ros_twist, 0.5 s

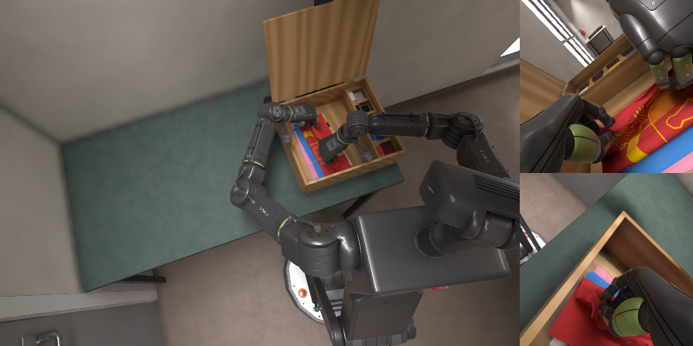R 388 55 70, 8 -27 -96, -23 93 -28, 0, tips 18 51 119, 21 63 124, 5 43 123, -12 51 122, -28 53 109. L 536 114 69, 6 -27 -96, -20 94 -28, 0, tips 19 -50 120, 29 -56 126, 5 -46 123, -12 -47 122, -27 -49 110. Base. Camera -19 339 1194, 32 -1 -95, -12 -99 -3

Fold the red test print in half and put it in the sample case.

right_twist: {linear: {x: 0.001, y: -0.002, z: -0.007}, angular: {x: 0.01, y: 0.00, z: -0.02}}
right_gripper: {position: 0.000}
right_thumb: {thumb_x: 0.000, thumb_y: 0.000, thumb_z: 0.000}
right_index: {index_x: 0.000, index_y: 0.000, index_z: 0.000}
right_middle: {middle_x: 0.000, middle_y: 0.000, middle_z: 0.000}
right_ring: {ring_x: 0.000, ring_y: 0.000, ring_z: 0.000}
right_little: {little_x: 0.000, little_y: 0.000, little_z: 0.000}
left_twist: {linear: {x: 0.000, y: -0.003, z: -0.005}, angular: {x: 0.03, y: 0.02, z: 0.00}}
left_gripper: {position: 0.000}
left_thumb: {thumb_x: 0.000, thumb_y: 0.000, thumb_z: 0.000}
left_index: {index_x: 0.000, index_y: 0.000, index_z: 0.000}
left_middle: {middle_x: 0.000, middle_y: 0.000, middle_z: 0.000}
left_ring: {ring_x: 0.000, ring_y: 0.000, ring_z: 0.000}
left_little: {little_x: 0.000, little_y: 0.000, little_z: 0.000}
cmd_vel: {linear: {x: 0.000, y: 0.000}, angular: {z: 0.000}}
